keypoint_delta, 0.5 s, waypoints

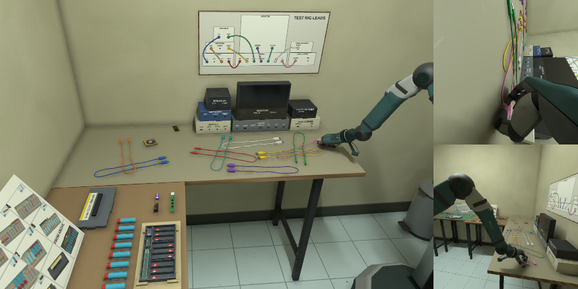R 591 811 1380, 13 73 67, -97 -3 22, 4, tips 18 33 106, 18 60 108, 6 44 65. Base. Camera 1633, 1 51 86, 100 -2 0

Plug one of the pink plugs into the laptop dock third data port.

R506519483483459541491460534t500501499i501496498m500500500 B500500500
